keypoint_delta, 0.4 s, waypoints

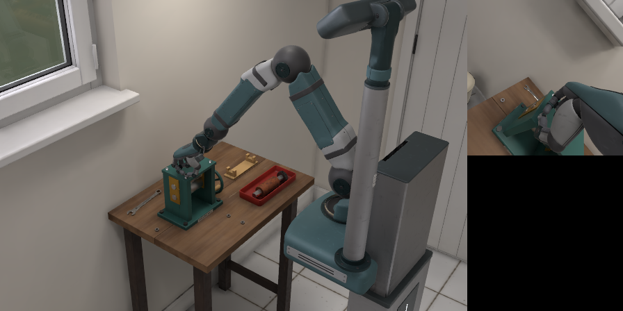R -149 1077 1642, 3 100 3, -86 1 50, 2, tips 18 34 106, 18 57 108, 6 44 63. Base. Camera 1266, 0 52 85, 100 0 0

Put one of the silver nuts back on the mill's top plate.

R502504505489501492498501490t500502498i500496497m500500500 B500500500
